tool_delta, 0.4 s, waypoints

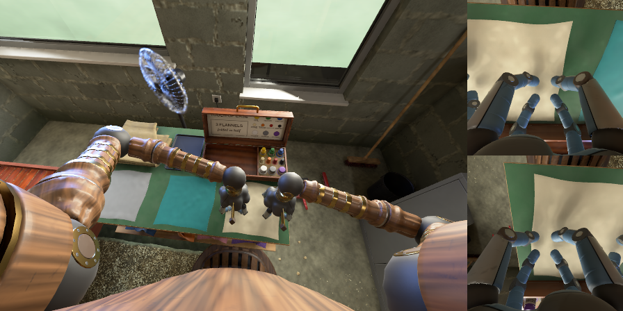R 187 840 238, 0 100 0, -66 0 75, 41, tips 0 -30 179, 31 0 179, 0 31 179, -31 0 179. L 2 842 261, 0 100 0, -75 0 -66, 41, tips 0 30 179, 30 0 179, 0 -30 179, -30 0 179. Camera 1708, 0 85 53, 100 0 0

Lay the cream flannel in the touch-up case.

R501500508500500500501t500500500i500500500m500500500r500500500 L500500507500500500501t500499500i499500500m500500500r501500500
